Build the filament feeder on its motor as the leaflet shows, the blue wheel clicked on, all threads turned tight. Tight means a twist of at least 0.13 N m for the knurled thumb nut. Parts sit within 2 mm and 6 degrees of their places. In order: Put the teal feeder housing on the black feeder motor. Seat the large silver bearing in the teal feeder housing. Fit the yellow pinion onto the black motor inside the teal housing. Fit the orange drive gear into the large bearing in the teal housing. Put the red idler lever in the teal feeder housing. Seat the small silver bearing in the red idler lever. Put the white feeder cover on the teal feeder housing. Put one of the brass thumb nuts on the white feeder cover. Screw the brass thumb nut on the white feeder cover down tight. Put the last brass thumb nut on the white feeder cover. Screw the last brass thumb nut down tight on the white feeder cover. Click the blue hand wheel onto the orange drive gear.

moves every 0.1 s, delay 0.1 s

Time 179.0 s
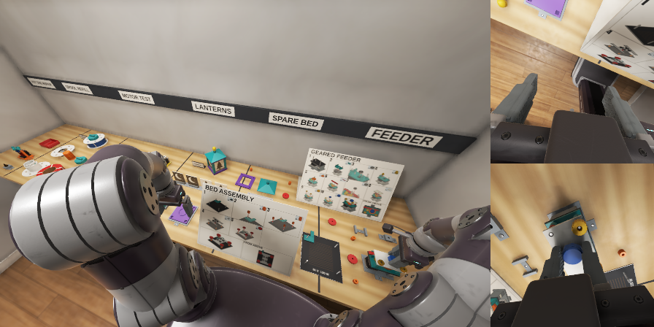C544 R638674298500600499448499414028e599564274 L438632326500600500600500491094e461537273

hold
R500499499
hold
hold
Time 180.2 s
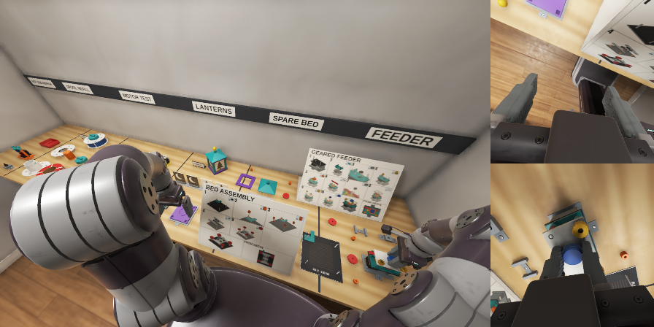C544 R639676298501600500448500415028e601565275 L438632326500600501600500491094e462537274

R499505499
R499500499
R499497499
R499496499500500500500
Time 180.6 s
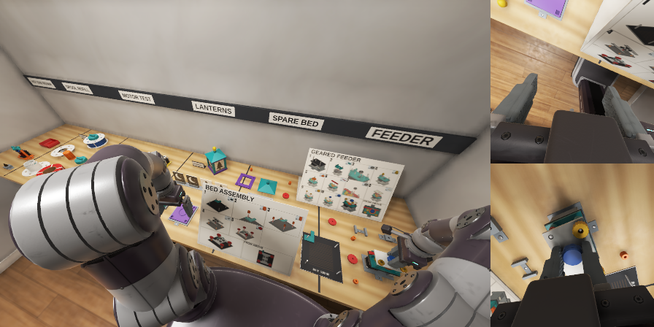C544 R638676298500600499448499414028e599564274 L438632326500600500600500491094e461537273

hold
hold
R500497500
hold
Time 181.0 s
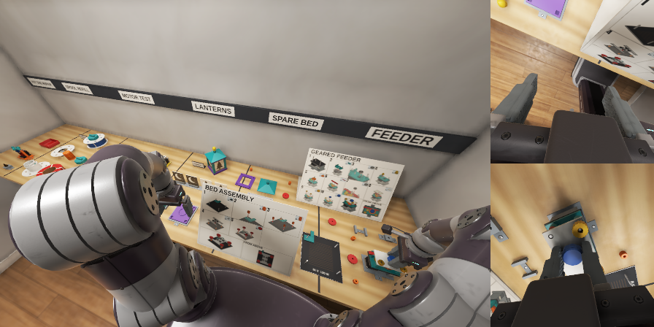C544 R638675298500600499448499415028e599564274 L438632326500600500600500491094e461537273

hold
R499499500
R499501500
R499501499
hold
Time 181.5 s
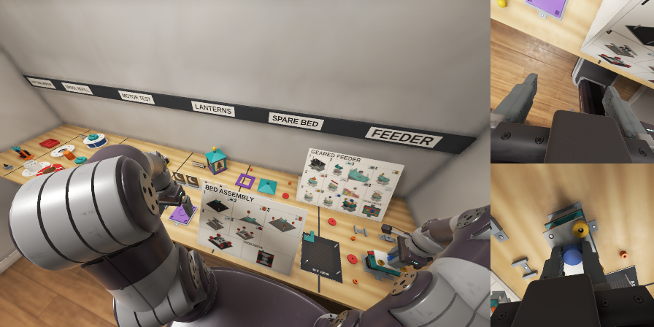C544 R638676298500600499448500414028e600565274 L438632326500600501600500491094e461537273

hold
R499499499500500500510
R499499499500500500508
hold
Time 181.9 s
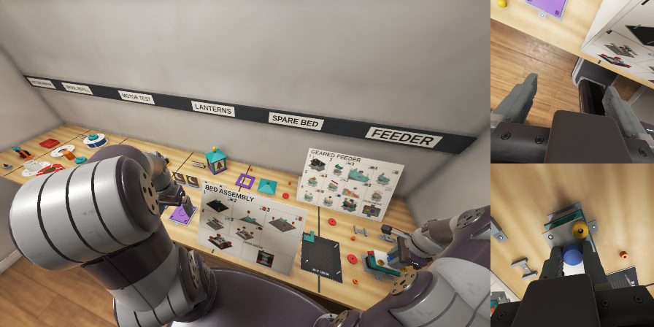C544 R638676298500600499448500414036e599565274 L438632326500600500600500491094e461537273

hold
R500499500
R500494500
R499488499
R499477499
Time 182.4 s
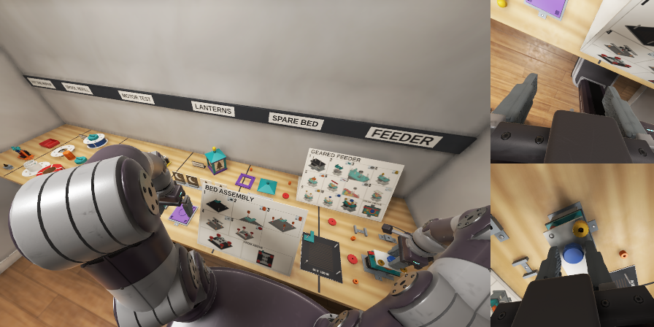C544 R638673298500600499448500414036e598563274 L438632326500600500600500491094e461537273

R499467499
R499462499
R499462499
R499471499
